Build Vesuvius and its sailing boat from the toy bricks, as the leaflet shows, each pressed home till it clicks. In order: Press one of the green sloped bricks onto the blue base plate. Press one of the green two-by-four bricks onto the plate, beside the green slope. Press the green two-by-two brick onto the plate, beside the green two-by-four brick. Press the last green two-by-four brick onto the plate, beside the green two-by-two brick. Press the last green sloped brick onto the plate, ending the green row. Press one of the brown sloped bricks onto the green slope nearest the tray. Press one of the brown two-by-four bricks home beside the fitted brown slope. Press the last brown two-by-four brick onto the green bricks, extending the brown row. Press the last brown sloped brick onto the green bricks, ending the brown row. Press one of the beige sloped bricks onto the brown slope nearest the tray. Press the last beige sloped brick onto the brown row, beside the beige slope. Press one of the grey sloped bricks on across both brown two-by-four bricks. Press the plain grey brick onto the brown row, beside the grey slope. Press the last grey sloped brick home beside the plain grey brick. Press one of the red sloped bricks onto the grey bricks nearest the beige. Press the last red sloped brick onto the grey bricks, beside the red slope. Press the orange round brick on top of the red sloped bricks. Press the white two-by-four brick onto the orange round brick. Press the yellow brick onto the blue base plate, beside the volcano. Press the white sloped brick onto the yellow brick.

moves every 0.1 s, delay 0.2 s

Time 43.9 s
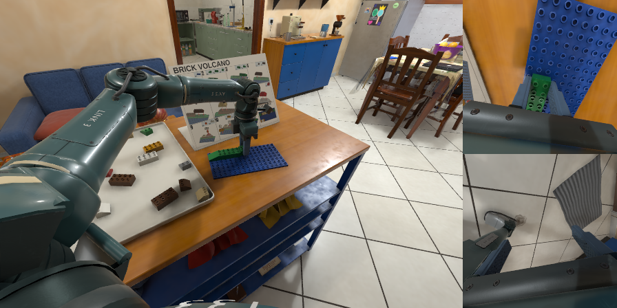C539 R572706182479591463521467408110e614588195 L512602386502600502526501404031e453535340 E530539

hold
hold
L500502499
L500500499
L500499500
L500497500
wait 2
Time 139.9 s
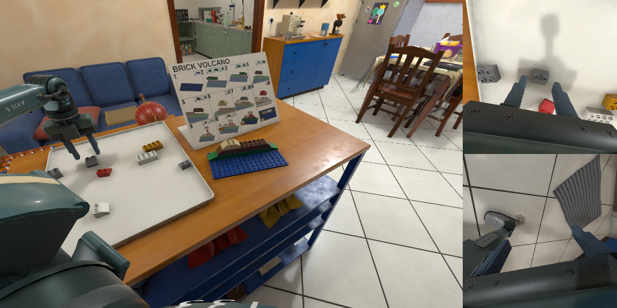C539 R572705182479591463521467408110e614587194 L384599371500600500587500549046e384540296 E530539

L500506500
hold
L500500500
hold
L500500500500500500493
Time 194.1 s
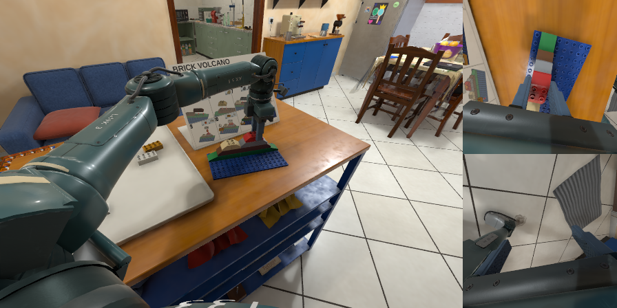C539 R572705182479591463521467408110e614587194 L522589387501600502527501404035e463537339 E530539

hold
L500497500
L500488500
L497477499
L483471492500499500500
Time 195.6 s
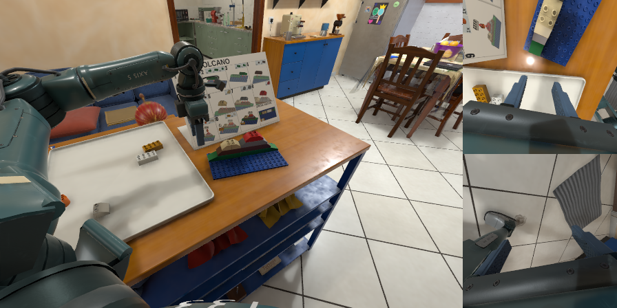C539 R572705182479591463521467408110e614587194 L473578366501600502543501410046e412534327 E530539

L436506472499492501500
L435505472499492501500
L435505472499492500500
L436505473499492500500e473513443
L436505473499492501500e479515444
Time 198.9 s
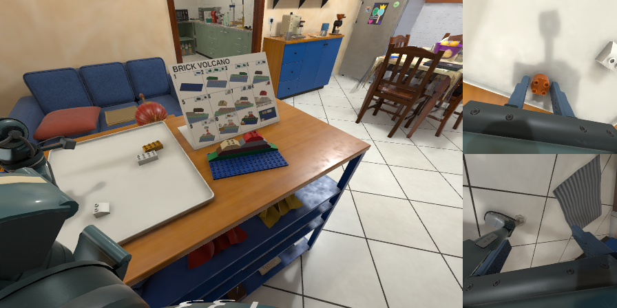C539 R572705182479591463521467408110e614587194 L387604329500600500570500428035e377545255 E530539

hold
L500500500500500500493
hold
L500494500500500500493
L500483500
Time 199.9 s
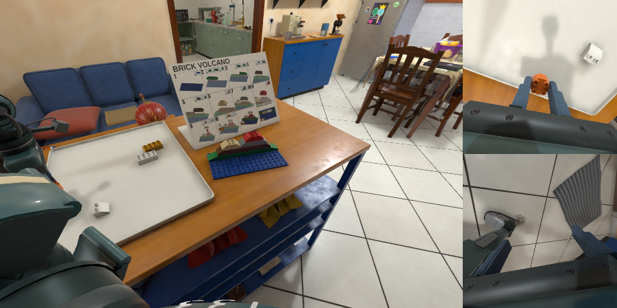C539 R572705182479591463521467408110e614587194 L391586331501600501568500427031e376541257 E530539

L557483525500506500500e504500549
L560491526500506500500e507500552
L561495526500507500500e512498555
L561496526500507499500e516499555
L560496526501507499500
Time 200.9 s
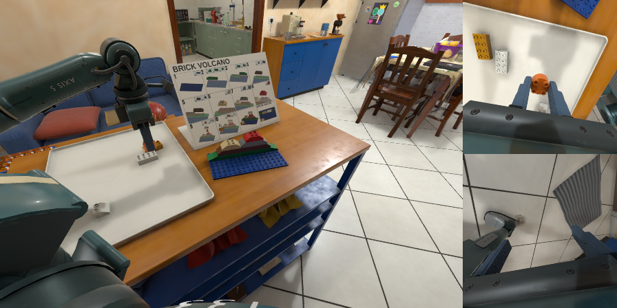C539 R572705182479591463521467408110e614587194 L448575355501600500549500413031e390539306 E530539

L560495526501507500500e549496539
L560495526501507499500e553494535
L560495526501507499500e555493530
L560496526501507499500
L560495526501506499500
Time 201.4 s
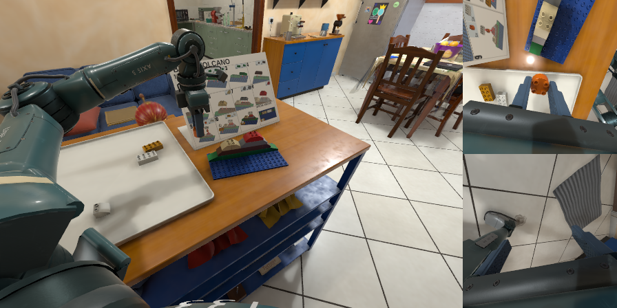C539 R572705182479591463521467408110e614587194 L483572370501600501537500407031e421537332 E530539

L557497526501505500500
L554499524501504500500
L545504520501503500500
L535509516501503499500
L523513512
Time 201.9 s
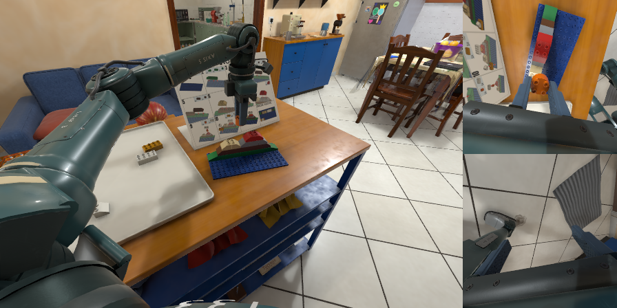C539 R572705182479591463521467408110e614587194 L512571382501600500528500404031e452534339 E530539

L512514507501501500500
L504511504
hold
L500501501
L500500500
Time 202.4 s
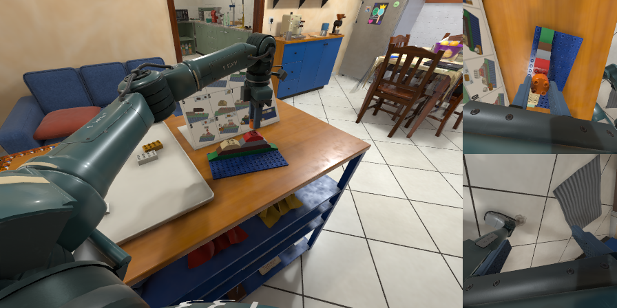C539 R572705182479591463521467408110e614587194 L519576386501600501527501404031e460536339 E530539

hold
L500502500
L500506501500499500500
L500510501
L500512500
L499512500
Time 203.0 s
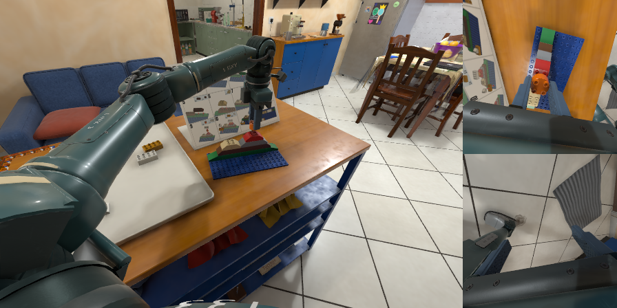C539 R572705182479591463521467408110e614587194 L519578386501600502527501404031e460537339 E530539

L500511500
L500507500
hold
hold
L500506500
L500509500
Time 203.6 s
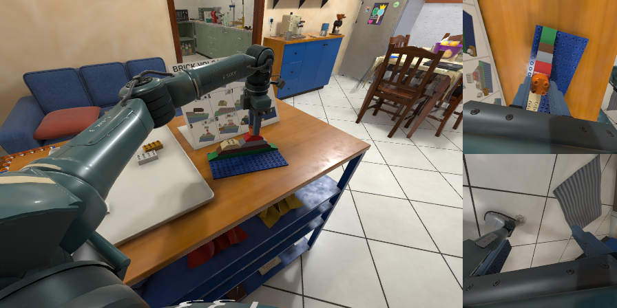C539 R572705182479591463521467408110e614587194 L519582386501600502527501404031e460539339 E530539

L500513500
L500514500
L500514500
L500513500
L500510500
L500507500
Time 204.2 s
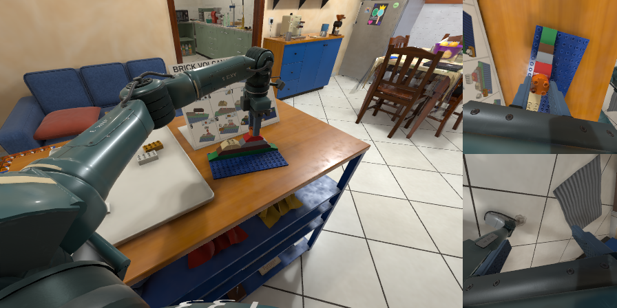C539 R572705182479591463521467408110e614587195 L519583386502600502527502404031e460539339 E530539

L500505500
L500503500
L500502500
hold
hold
L500502500500500500516
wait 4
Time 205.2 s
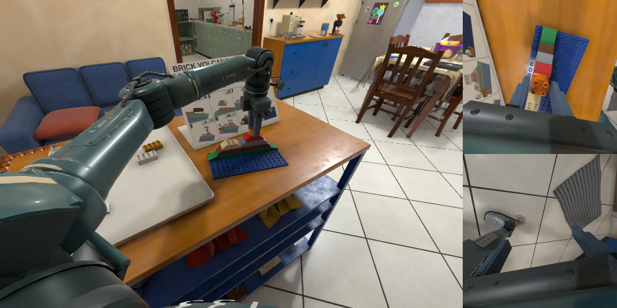C539 R572705182479591463521467408110e614587194 L519584386502600502527501404045e459540339 E530539

hold
L500494500
L500483500
L491475499
L474472497500498500500
L456480495499496500500
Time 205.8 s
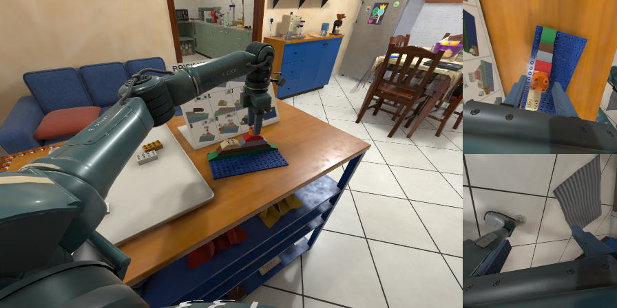C539 R572705182479591463521467408110e614587194 L518578386502600502527502404047e458537339 E530539

L443492493499496500500
L436504491499495500500
L434510491499494501500
L434511491499493501500
L435512491499493501500
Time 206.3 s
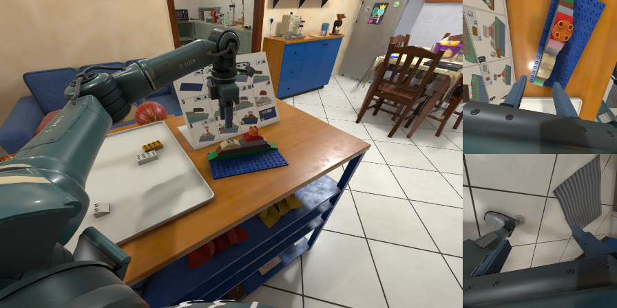C539 R572705182479591463521467408110e614587194 L489574382501600502535501406047e431538336 E530539

L434511492499493500500
L434511492499493500500
L435511492499493501500
L435511491499494501500
L438511492499495501500
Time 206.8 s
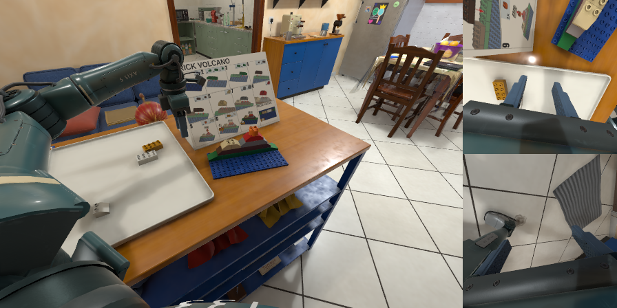C539 R572705182479591463521467408110e614587194 L455580378501600501547500412047e405541322 E530539

L443513493499495500500
L453516494500496500500
L462519495500497501500
L476518497
L487516498
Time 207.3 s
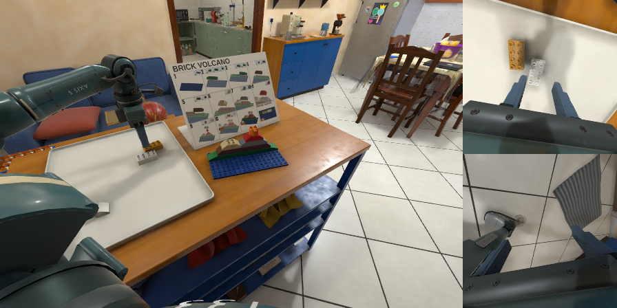C539 R572705182479591463521467408110e614587194 L428588374500600500554500416047e392541308 E530539

L495512499
hold
hold
hold
L506505502500500500494
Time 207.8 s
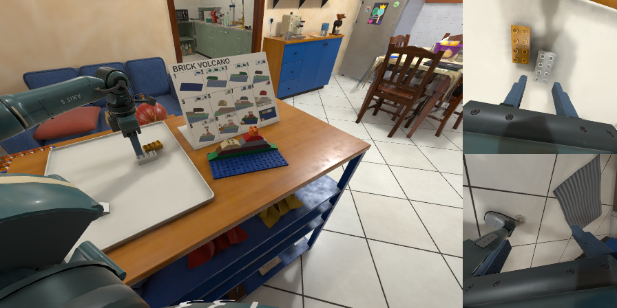C539 R572705182479591463521467408110e614587194 L424593374500600500554500416047e390541306 E530539

L511512504
L511519503
L508521502
L504518501
L501513500
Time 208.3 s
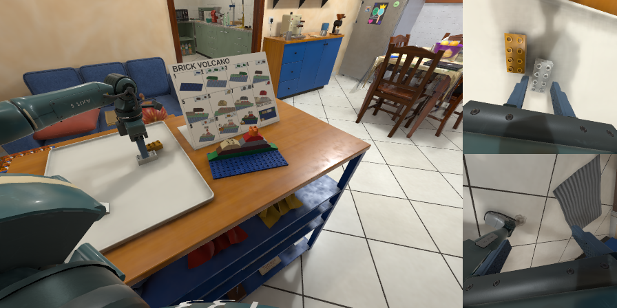C539 R572705182479591463521467408110e614587194 L428599375500600500554500416041e392542308 E530539

L500507500
hold
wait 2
L500500500500500500493
hold
L500500500500500500493
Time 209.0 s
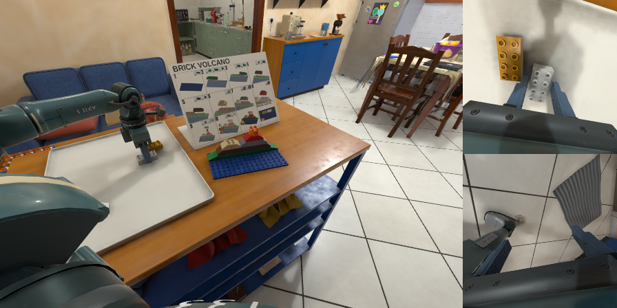C539 R572705182479591463521467408110e614587194 L429603375500600500554500416041e392542309 E530539

L500500500500500500493
hold
hold
L500494500500500500493
L500483500500500500493
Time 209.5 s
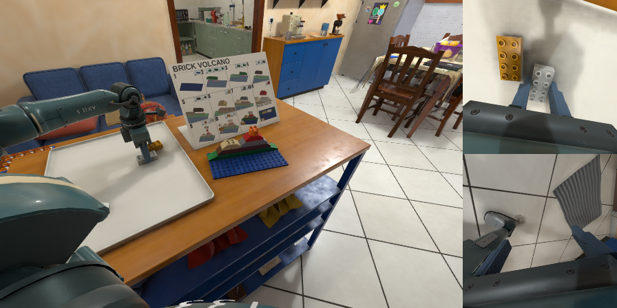C539 R572705182479591463521467408110e614587194 L429603375500600500554500416031e392542309 E530539

L504467501
L510453502500501500500
L523450503500503500500
Re500499500 L540455505500505500500e520493523
L554466507500506500500
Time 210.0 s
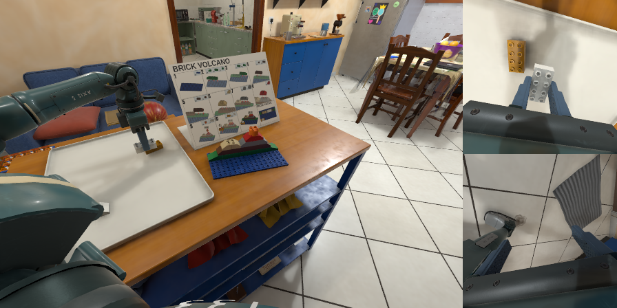C539 R572705182479591463521467408110e614587194 L431588376500600500553500415031e393541310 E530539

L562476508500506500500
L565485508500506500500
L567488508500507499500
L567489508501507499500
L567489508501507499500
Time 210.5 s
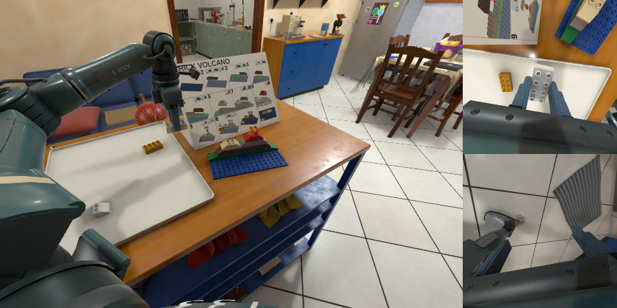C539 R572705182479591463521467408110e614587194 L464573379500600500542500409031e413538328 E530539

L567489508501507500500
L567489508501507500500
L564490508501506500500
L560492507501505499500
L552498506501504499500
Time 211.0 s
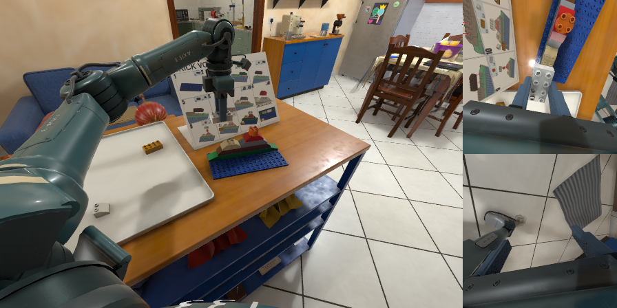C539 R572705182479591463521467408110e614587194 L499567384500600501531501405031e443535338 E530539

L542505506
L529510504
L516513502500501500500
L506511501
hold
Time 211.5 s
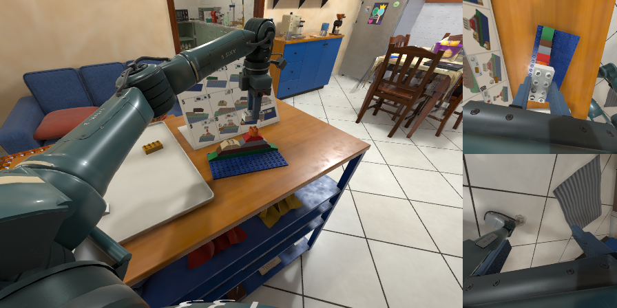C539 R572705182479591463521467408110e614587194 L519570386501600501527501404031e462534339 E530539

hold
L500500500
hold
L500503500
L500508500
L500512501
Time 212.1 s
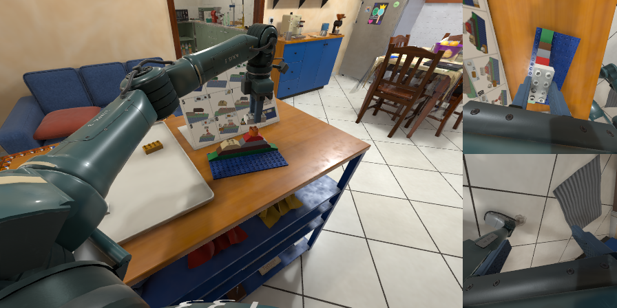C539 R572705182479591463521467408110e614587194 L519571386501600501527501404031e462534339 E530539

L500514501
L500512500
L500510500
L500507500
hold
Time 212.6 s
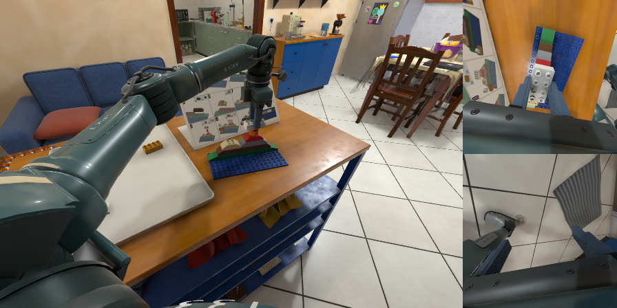C539 R572705182479591463521467408110e614587194 L519577386501600501527501404031e461537339 E530539

hold
L500507500
L500509500
L500513500
L500516500
L499516500
hold
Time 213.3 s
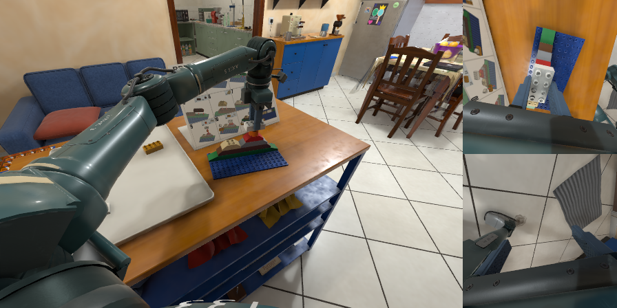C539 R572706182479591463521468408110e614587195 L519578387501600502527502404031e461538339 E530539

L499512500
L499509500
L499506500
L499504500
hold
hold
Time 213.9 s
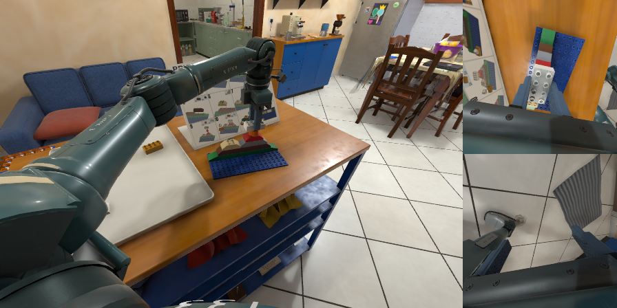C539 R572705182479591463521467408110e614587194 L519578386501600502527501404031e461538339 E530539

L499502500
L499500500
L500499500
L500497500
hold
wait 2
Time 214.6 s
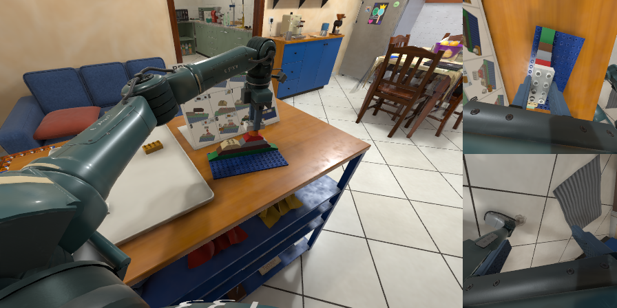C539 R572705182479591463521467408110e614587194 L519578386501600501527501404031e461537339 E530539

L500502500
L500504500
L500507500
L500510500
L500513500
L500515500
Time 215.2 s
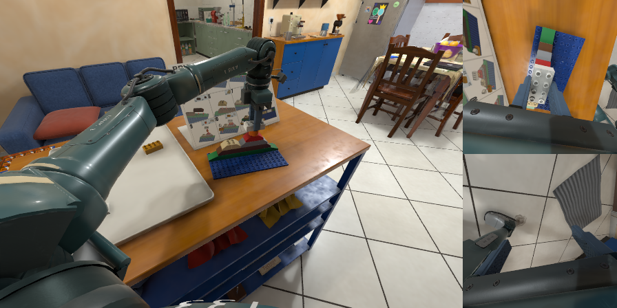C539 R572705182479591463521467408110e614587195 L519578386501600502527501404031e461538339 E530539

L500514500
hold
L500511500
L500508500
L500506500
L500504500
L500503500
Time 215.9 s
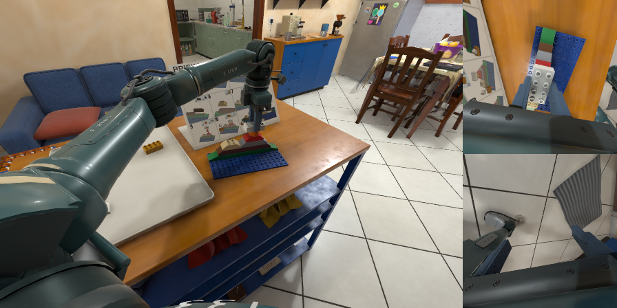C539 R572705182479591463521467408110e614587195 L519579386501600502527501404031e461538339 E530539

hold
hold
L500503500500501500515
hold
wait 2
L500494500
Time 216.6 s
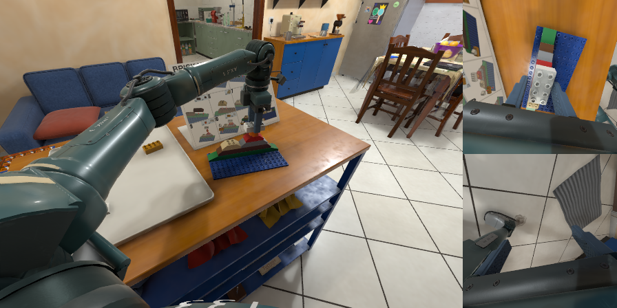C539 R572705182479591463521467408110e614587194 L519580386501600502526501404046e460539339 E530539

L500484500
L492475501500499500500
L476472501500497500500
L458481503500495499500
L444495503501494498500
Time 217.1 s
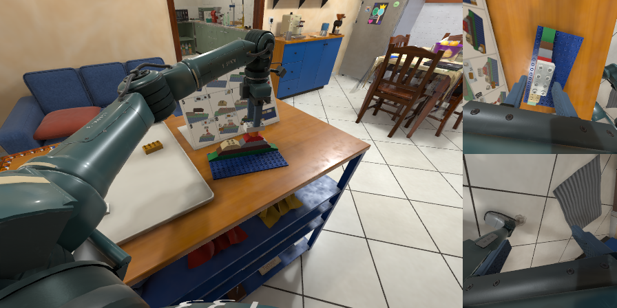C539 R571705182479591463521467408110e614587194 L515571386501600502528501404046e457535339 E530539

L438507503501492498500
L436512503501491498500
L437513503501490498500
L437514503501490498500
L438513503501490497500
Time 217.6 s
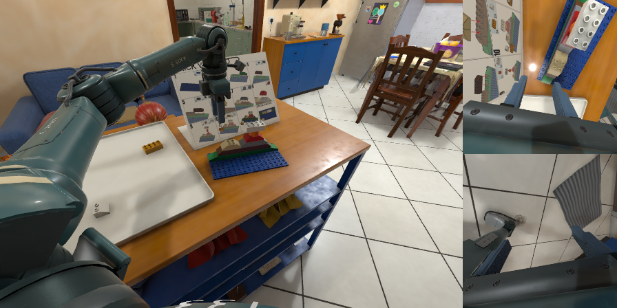C539 R572705182479591463521467408110e614587194 L484573388505600505542502409046e429538335 E530539

L437513503501490497500e456503478
L438513503501490497500e461502477
L437514503500490498500e464502476
L441514503500491498500
L446515503500493498500
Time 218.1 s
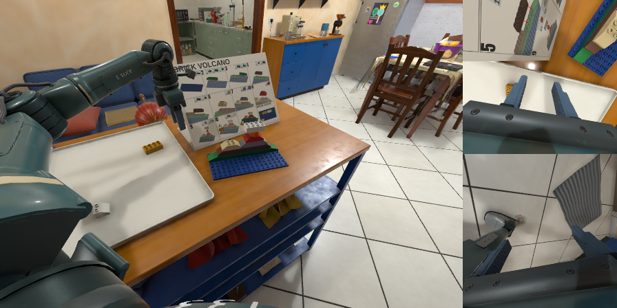C539 R572706182479591463521467408110e614587194 L454580389509599507556501417046e410541326 E530539

L455518502501495499500
L466520502501496499500
L478519501
L487516500
L495511500
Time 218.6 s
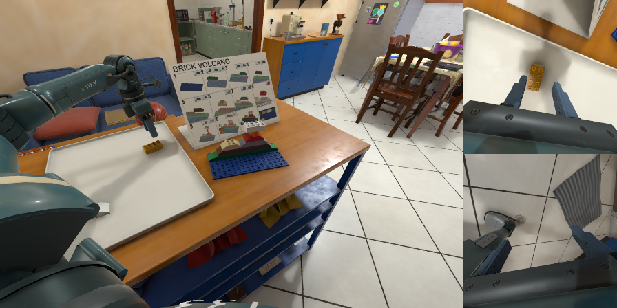C539 R572705182479591463521467408110e614587194 L430590391511599509565500424046e397542315 E530539

hold
hold
hold
L501507500
L501515499
L501520499
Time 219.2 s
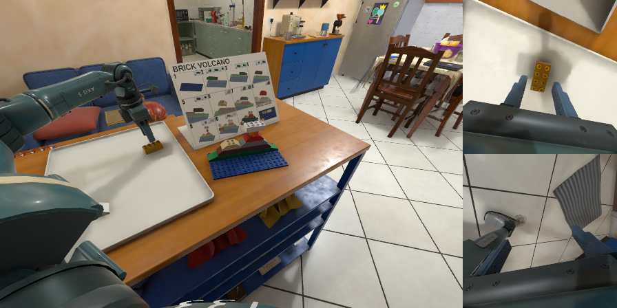C539 R572705182479591463521467408110e614587194 L428593391511599509565500424046e397543315 E530539

L500520499
L501517500
L501512500
L500506500
hold
